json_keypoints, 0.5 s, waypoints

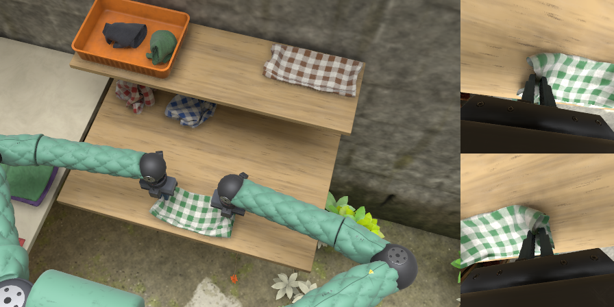R 598 -137 53, 1 7 -100, 0 -100 -7, 11. L 596 87 53, 0 -7 -100, 0 -100 7, 11. Base. Camera -19 -317 1705, 45 13 -89, 28 -96 1
{"right": {"points": [597.1, -145.4, 172.5, 597.9, -121.6, 53.8, 598.0, -152.7, 51.7]}, "left": {"points": [596.8, 95.3, 172.5, 596.5, 71.3, 54.0, 596.4, 102.0, 51.7]}, "base": [0.0, 0.0, 0.000]}

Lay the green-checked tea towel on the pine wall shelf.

{"right": {"points": [655.7, -158.9, 355.9, 655.3, -137.8, 237.1, 655.4, -163.3, 235.3]}, "left": {"points": [653.1, 88.8, 356.6, 653.3, 71.1, 237.2, 653.2, 97.2, 236.2]}}
